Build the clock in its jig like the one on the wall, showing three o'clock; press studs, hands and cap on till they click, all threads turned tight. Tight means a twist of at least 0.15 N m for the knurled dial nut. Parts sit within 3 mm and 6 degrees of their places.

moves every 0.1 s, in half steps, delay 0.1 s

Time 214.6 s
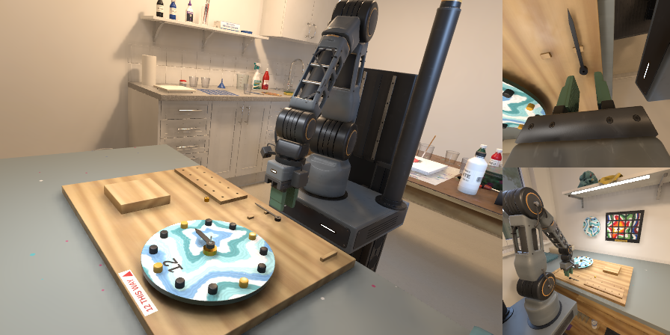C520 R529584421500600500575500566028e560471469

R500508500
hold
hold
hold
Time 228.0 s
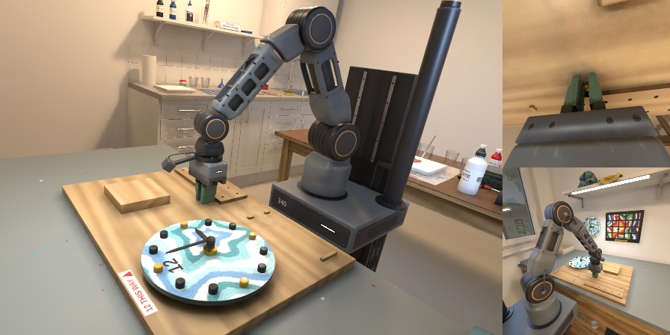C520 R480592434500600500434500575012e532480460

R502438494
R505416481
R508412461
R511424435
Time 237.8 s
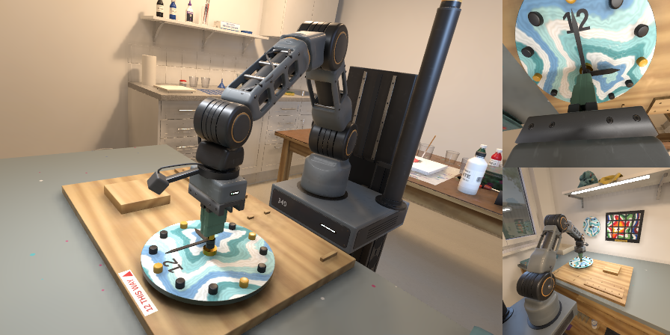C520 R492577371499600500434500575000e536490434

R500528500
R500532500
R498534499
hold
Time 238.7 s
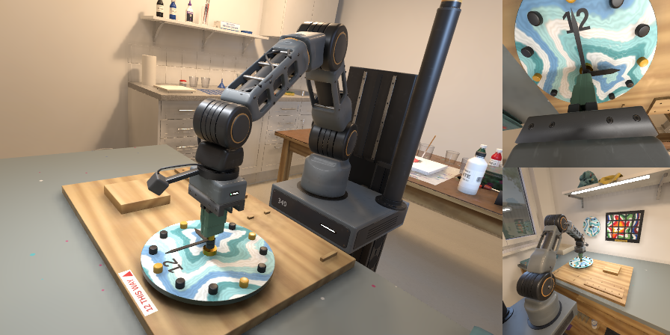C520 R492577371500600500434500575000e536490434

hold
hold
hold
R498500499500500500523
hold
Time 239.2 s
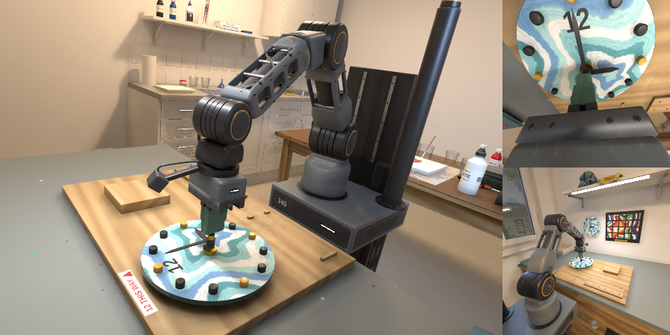C520 R492576371500600500434500575000e536490435

hold
hold
hold
hold
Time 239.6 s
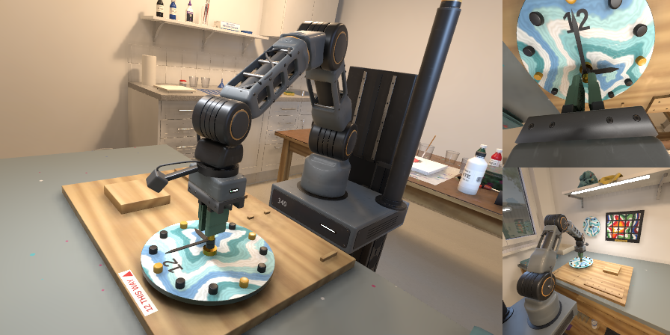C520 R492576371500600500434500575015e536490435

hold
hold
R500502500
R500512500
R500522500500500500477
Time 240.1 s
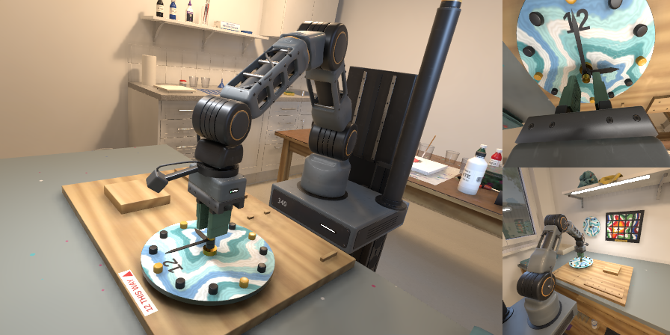C520 R492576371500600500434500575023e536490435

R500518500
hold
hold
hold
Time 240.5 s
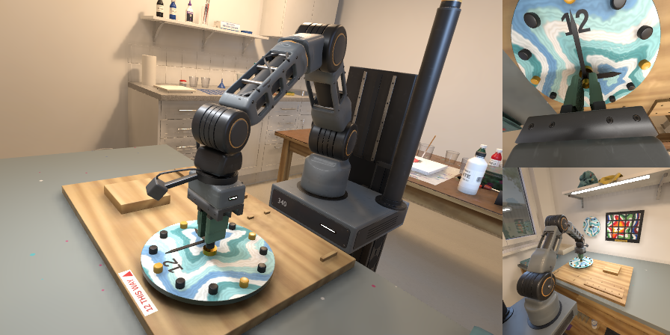C520 R492579371500600500434500575013e536491434

hold
hold
R500496500
R500492500
R500490500
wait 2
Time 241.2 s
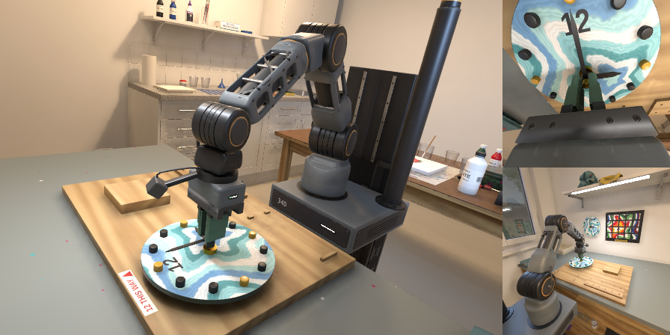C520 R492578371500600500434500575012e536490434

hold
hold
R499502502
R499506502500500500514
R500504500
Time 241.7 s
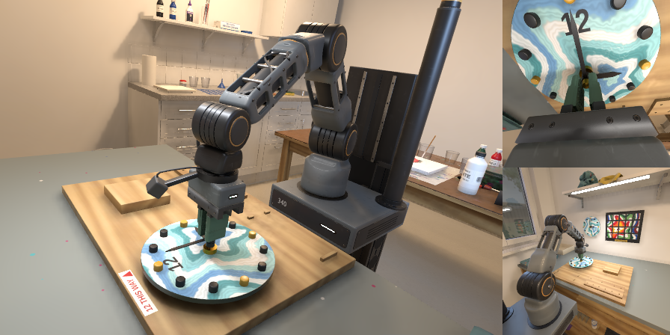C520 R492578371500600500434500575012e536490434

hold
hold
hold
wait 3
R501476502
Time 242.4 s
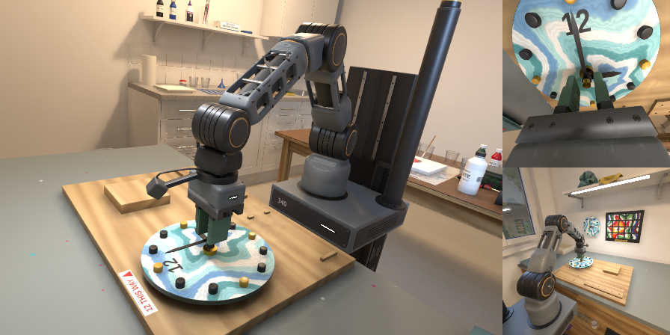C520 R492579371500600500434500575026e536491434

R505452505500500500524
R515440514
R529440524
R544446538
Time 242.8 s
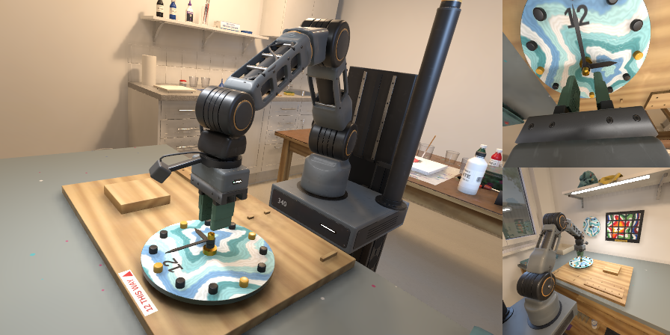C520 R493570372500600500434500575026e538487437

R555454550
R553462549
R543468540
R532476529
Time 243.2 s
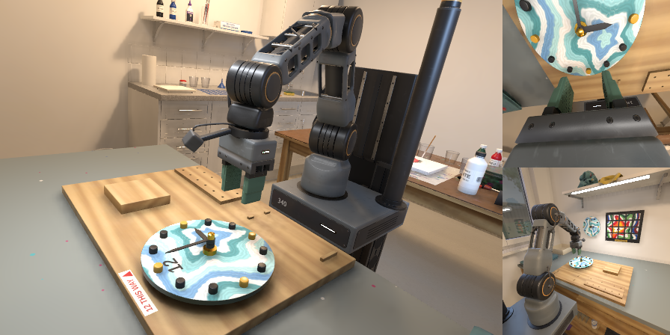C520 R504560382500600500434500575050e547478448

R522484520
R512492509
hold
hold
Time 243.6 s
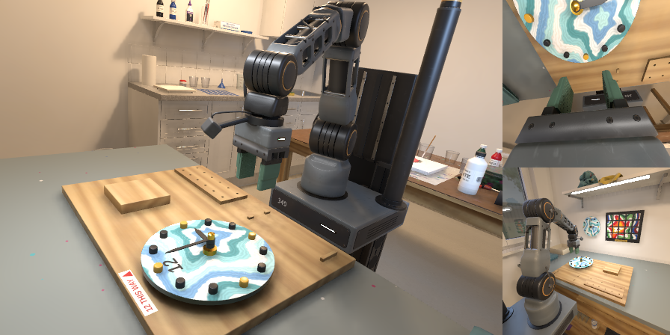C520 R509556386500600500434500575050e551475454

hold
hold
hold
hold
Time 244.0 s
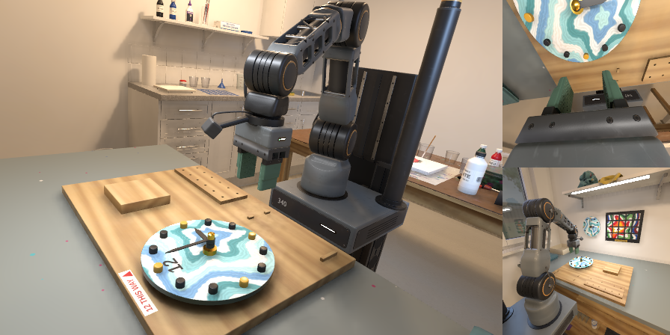C520 R509556386500600500434500575050e551475454

hold
hold
hold
hold
